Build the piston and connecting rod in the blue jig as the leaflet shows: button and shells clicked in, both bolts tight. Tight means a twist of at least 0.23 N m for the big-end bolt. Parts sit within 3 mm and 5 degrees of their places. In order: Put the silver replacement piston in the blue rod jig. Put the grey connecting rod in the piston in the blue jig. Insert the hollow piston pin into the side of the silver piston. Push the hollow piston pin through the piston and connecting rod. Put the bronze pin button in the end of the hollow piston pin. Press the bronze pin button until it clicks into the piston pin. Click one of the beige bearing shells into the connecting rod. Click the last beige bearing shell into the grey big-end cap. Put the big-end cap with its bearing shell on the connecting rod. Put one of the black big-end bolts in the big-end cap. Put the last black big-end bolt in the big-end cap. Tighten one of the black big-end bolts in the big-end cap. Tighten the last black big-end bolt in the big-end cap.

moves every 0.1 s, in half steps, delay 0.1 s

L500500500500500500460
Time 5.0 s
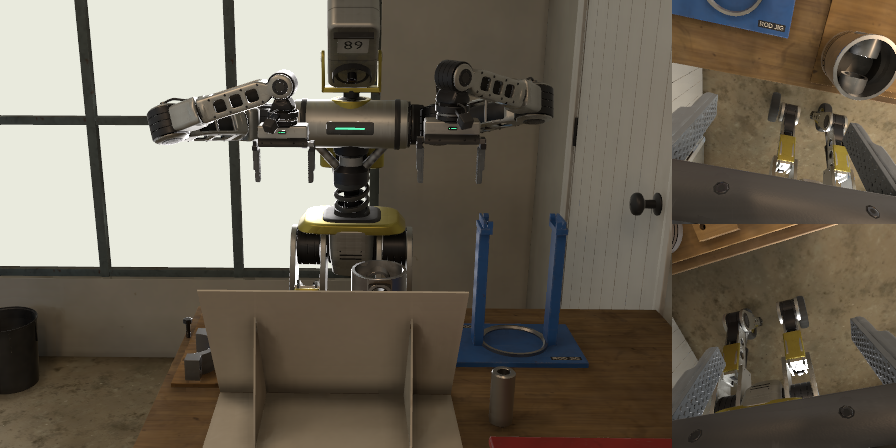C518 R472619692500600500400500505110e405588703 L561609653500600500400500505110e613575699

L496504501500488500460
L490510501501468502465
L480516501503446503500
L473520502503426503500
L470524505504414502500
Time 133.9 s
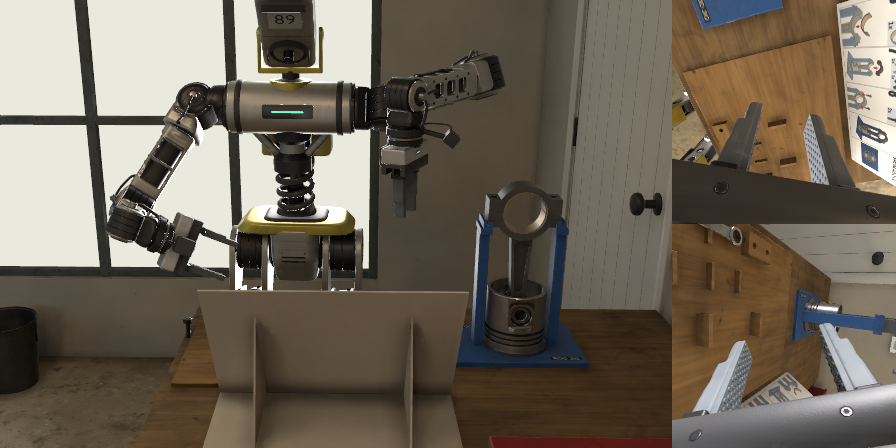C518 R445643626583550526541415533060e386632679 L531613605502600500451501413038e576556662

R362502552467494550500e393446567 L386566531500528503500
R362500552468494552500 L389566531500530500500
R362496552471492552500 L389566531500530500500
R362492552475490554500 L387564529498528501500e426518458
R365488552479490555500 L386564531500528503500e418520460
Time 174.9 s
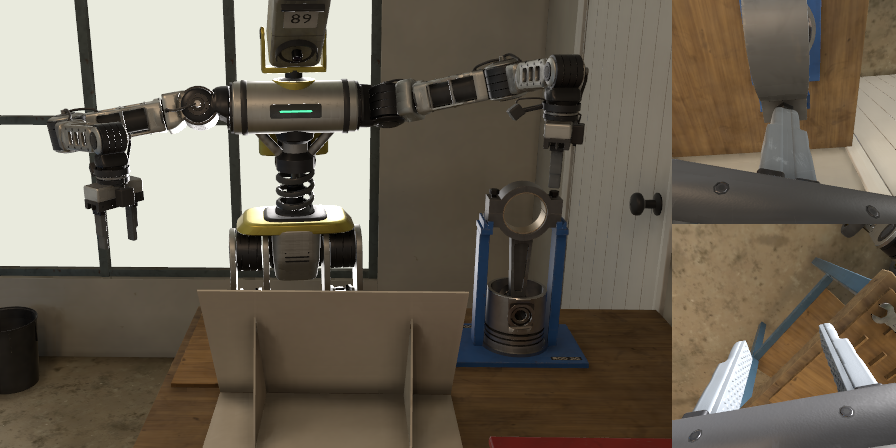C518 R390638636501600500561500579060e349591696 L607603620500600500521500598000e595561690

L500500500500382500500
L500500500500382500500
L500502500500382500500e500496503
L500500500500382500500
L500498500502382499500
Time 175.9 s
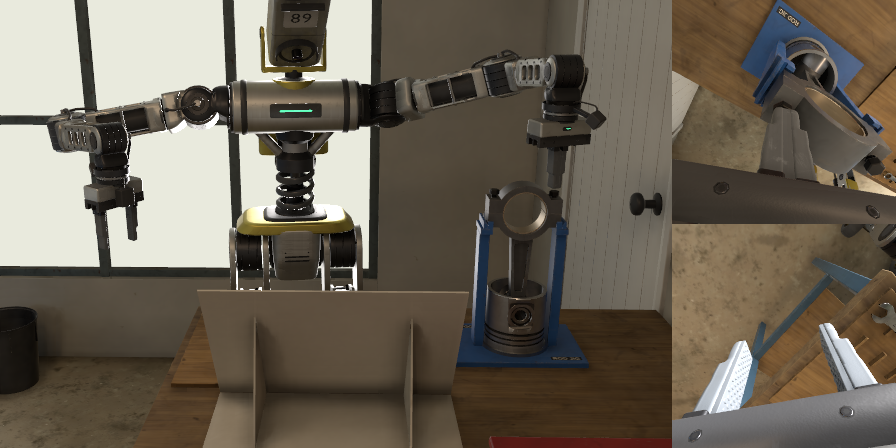C518 R390638636501600500561500579060e349591696 L607603620500600500410500456000e594559690

L500498500500382500500
L500500500502382499500e497496500
L500500500502382499500
L500500500500382500500e498494501
L500500500500382500500
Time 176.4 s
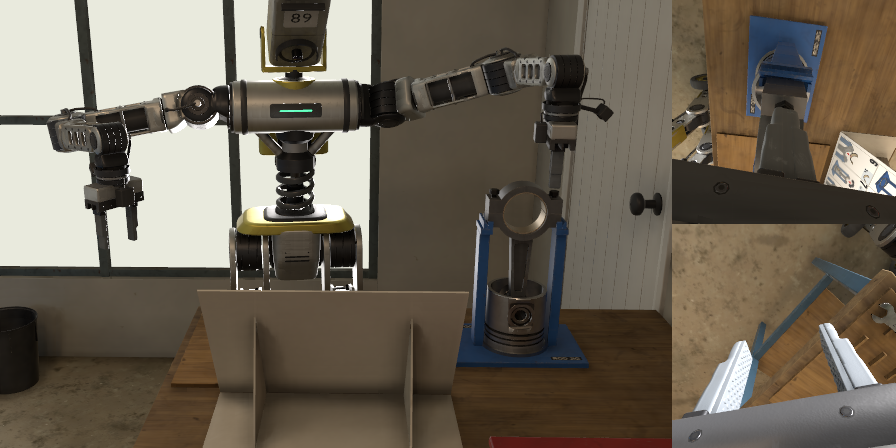C518 R390638636501600500561500579060e349591696 L607603620500600501499501400000e594557690

L500500500500382500500
L500504500502382499500e497494500
L500508500502386499500
L499512498499408498500
L500516500499442498500
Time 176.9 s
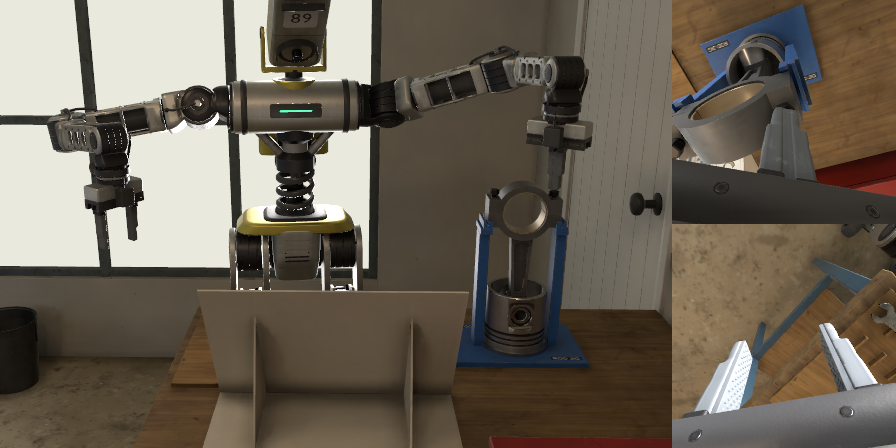C518 R390638636501600500561500579060e349591696 L607604620500600501589501454000e593556690

L501512502500512500500e501500502
L501510502501582502500e500502500
L501510502501614502500e503508500
L501510502501620502500e503508500
L500510500500620500500e504508502
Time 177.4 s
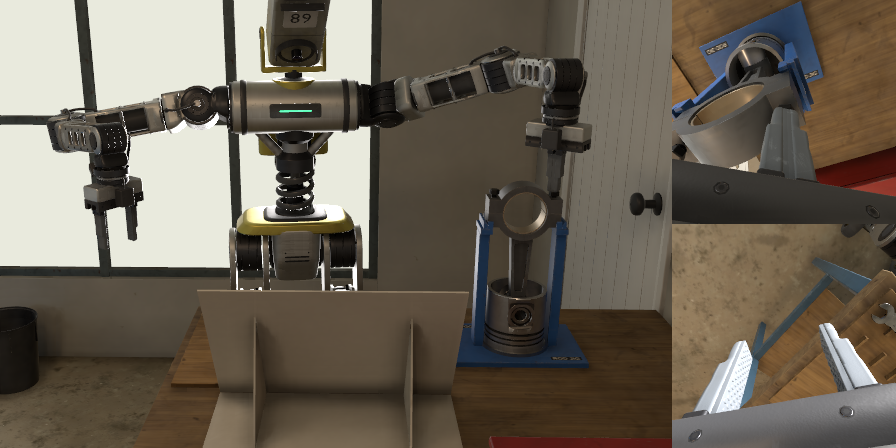C518 R390638637501600500561500579060e349591696 L606605620500600500574500433000e594557690

L502510499500620500500e503508500
L502510499501622502500e502508499
L502510499501622502500e503510500
L500510497501620502500e502510499
L500510497500620500500e503508500
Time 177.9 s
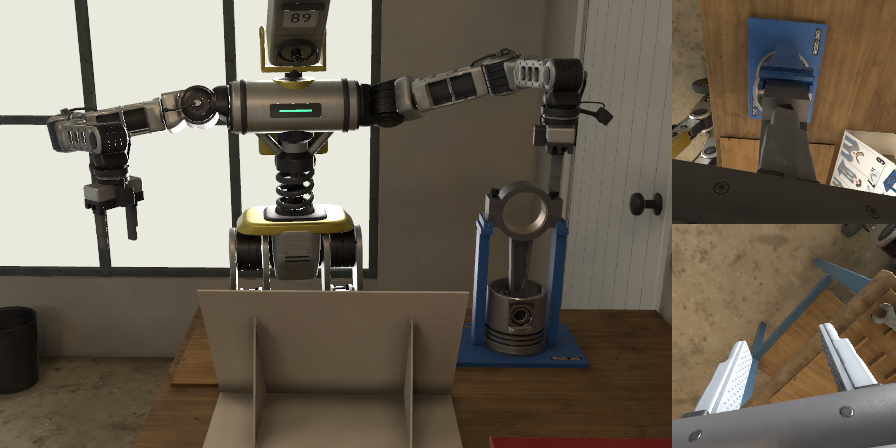C518 R390638637501600500561500579060e349591696 L606605620500600500473500404000e594558691

L499510496500622503500e501508502
L499510496500622503500e502508499
L497510497501622502500e502508499
L497510497500620500500e503508497
L497510497501620502500e500504500
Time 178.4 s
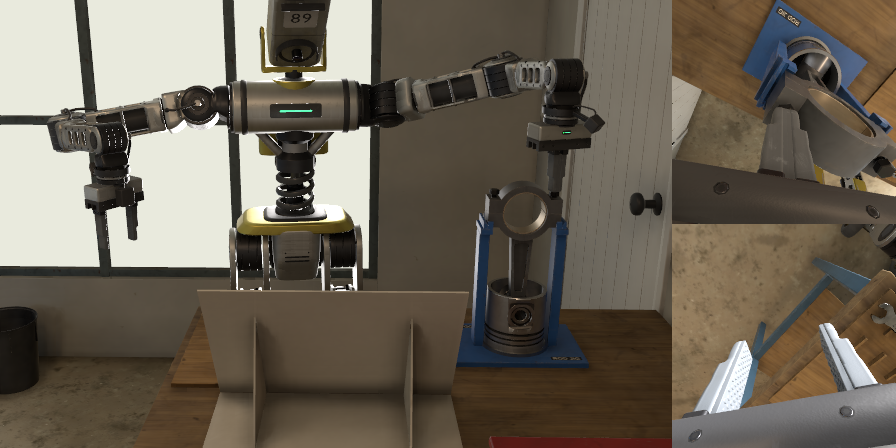C518 R390638637501600500561500579060e349591696 L607605620500600500402500482000e595559690

L495510497500622503500
L495510497501622502500
L495510497501622502500
L496510498501622502500e502506499
L496510498500622503500e501502502
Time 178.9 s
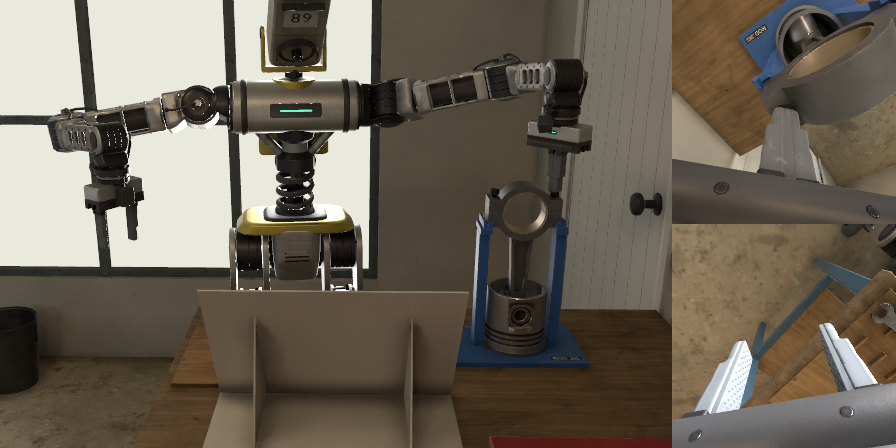C518 R390638637501600500561500579060e349591696 L607605620500600500449500586000e595561690

L496510498501622502500e500504500
L494510500501620502500e502508499
L496510501501620502500e503508500
L496510501501622502500e503506500
L496510501501622502500e503506500
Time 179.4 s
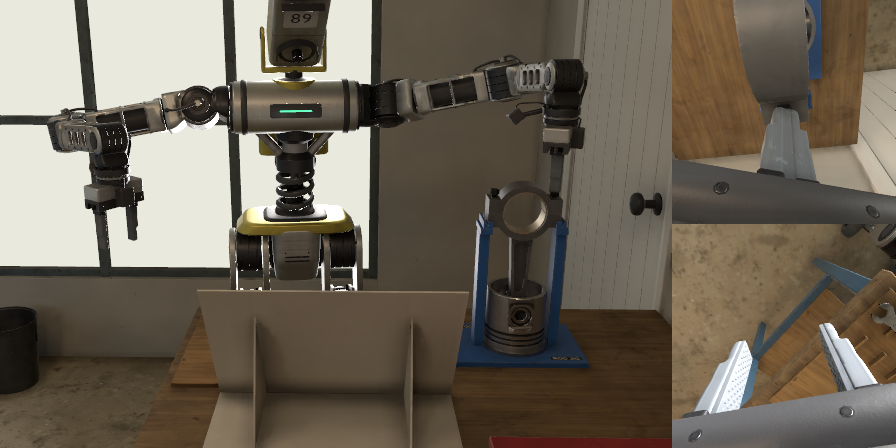C518 R390638637501600500561500579060e349591696 L607605620500600500545500589000e595561690

L496510501501612502500e503506500
L497510503501572502500
L498510501
hold
L498510501501502502500
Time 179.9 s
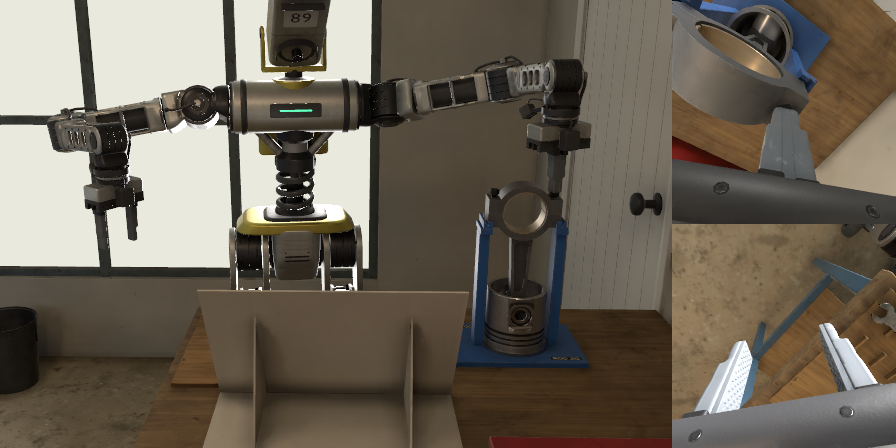C518 R390638636501600500561500579060e349591696 L607605620500600500594500534000e595562690

L498508501501498502500
L498496501501478502500
L498486501501450502500
L498486501500420500500
L498496501502396499500e497492500
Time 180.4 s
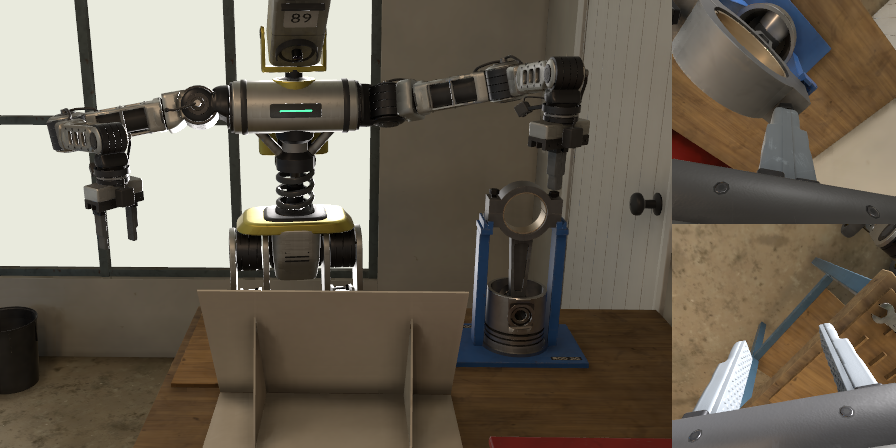C518 R390638636501600500561500579060e349591696 L607603620500600500582500557000e595562690

L500502500502384499500
L502500499500382500500
L500500500500382500500e499496498
L500500500500382500500
L500500500500382500500
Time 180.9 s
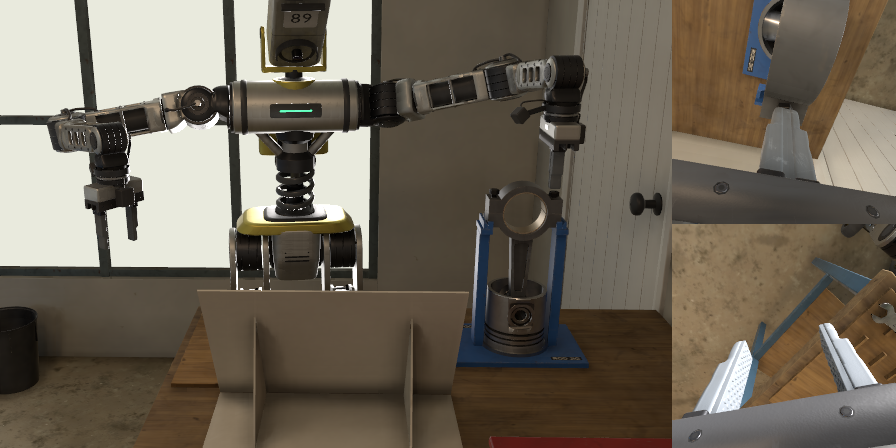C518 R390638636501600500561500579060e349591696 L607603620500600500477500597000e595560690

L500500500500382500500e499492498
L500500500502382499500
L499500498502382499500
L500502500500382500500e500496503
L501500502500382500500
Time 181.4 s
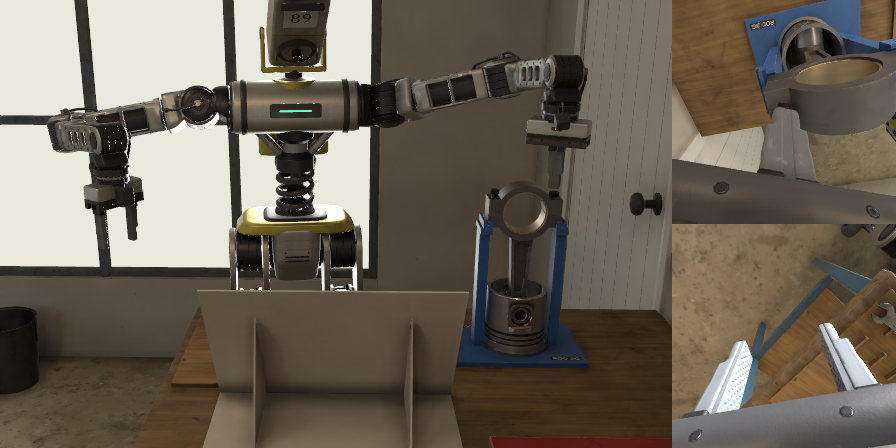C518 R390638636501600500561500579060e349591696 L606603620500600501406500533000e594560690

L500500503500382500500
L500500500500382500500e499494498
L500500500500382500500
L500500500502382499500
L500502500502382499500e496494498
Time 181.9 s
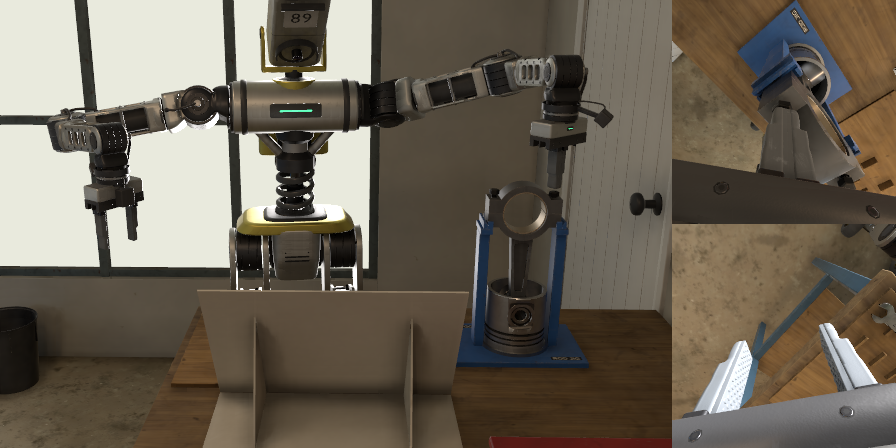C518 R390638636501600500561500579060e349591696 L606603620500600501437500422000e594558690

L502500499500382500500
L500498500500382500500
L498500501500382500500e498492501
L500500500500384500500
L499500498500384500500
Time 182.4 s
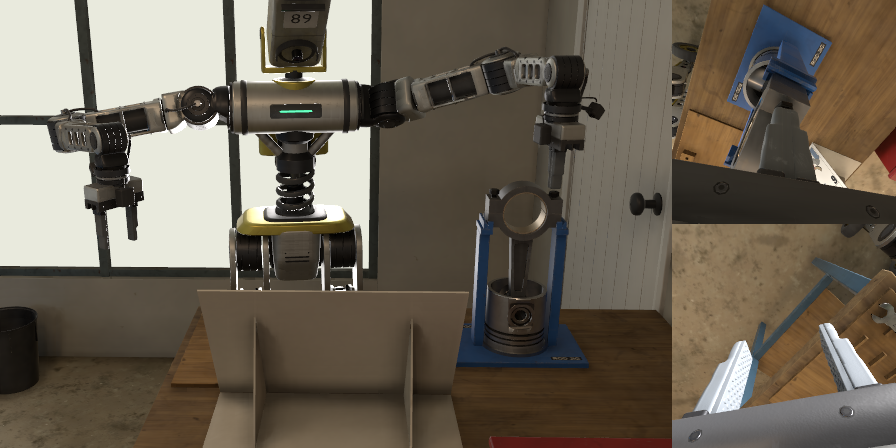C518 R390638636501600500561500579060e349591696 L607603620499600501532501405000e594557690

L500504500502382499500
L500508500502386499500e498492501
L500512500499406498500
L500514500499440498500
L501512502500514500500
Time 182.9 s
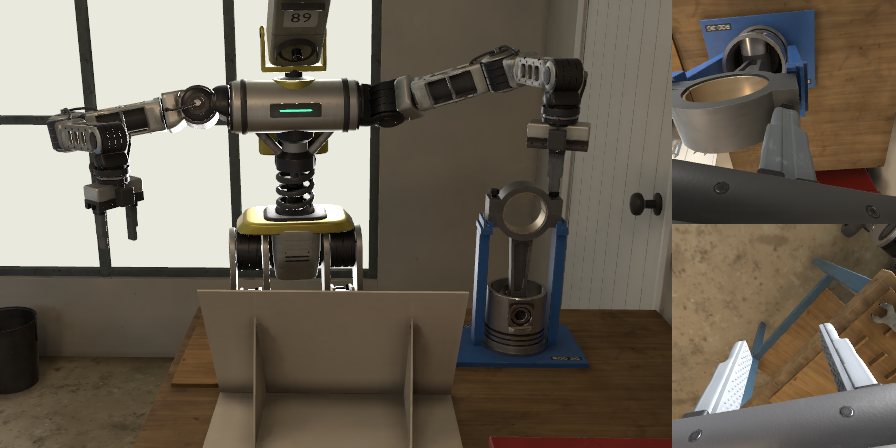C518 R390638636501600500561500579060e349591696 L606605620500600500597500476000e594556691

L500510500501582502500
L500510500501614502500e502508499
L502510499500620500500e500502500
L502510499500620500500
L502510499501622502500
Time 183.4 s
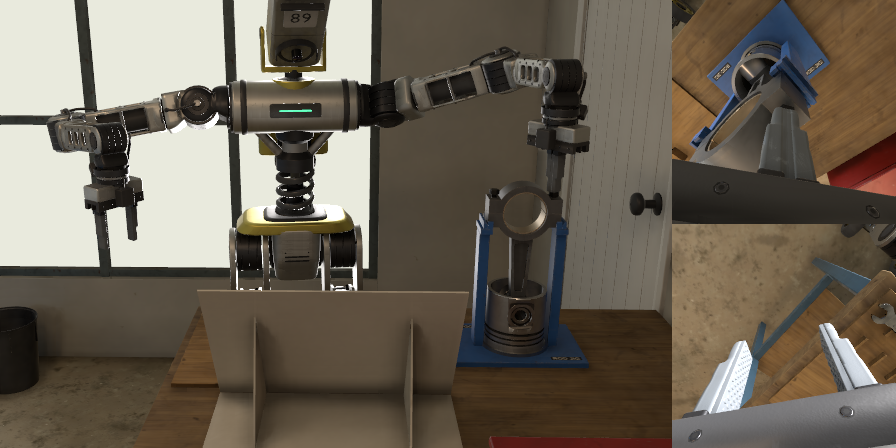C518 R390638637501600500561500579060e349591696 L606605620500600500548500412000e594557691

L500510497501622502500
L500510497501620502500e501508502
L500510497498620501500e503504500
L497510497500622503500e501504502
L497510497501622502500e502508499
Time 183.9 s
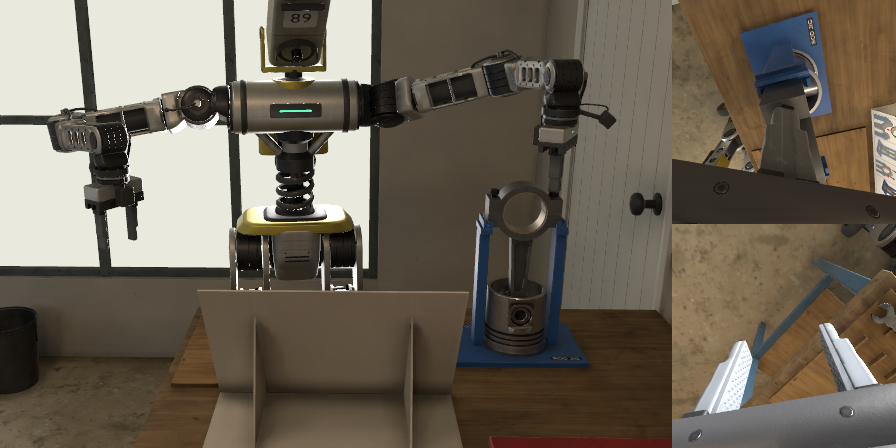C518 R390638637501600500561500579060e349591696 L607605620500600500442500418000e595558691

L497510497501622502500e502508499
L497510497501622502500e502510499
L496510498501620502500e502508499
L496510498500620503500e503506500
L496510498500622503500e503506500
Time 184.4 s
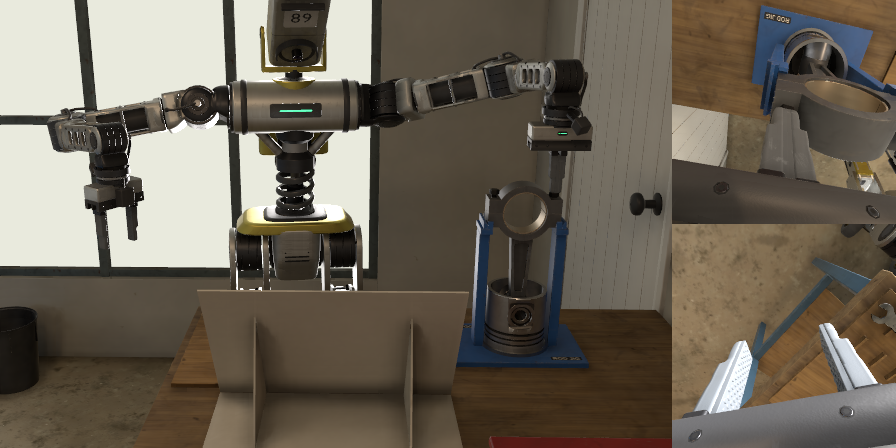C518 R390638637501600500561500579060e349591696 L607605620501600500401500515000e595560690

L494510500501622502500e502508499
L494510500501622502500e502508499
L497510500501622502500e502508499
L497510500501620502500e502506499
L497510500501620502500e502506499
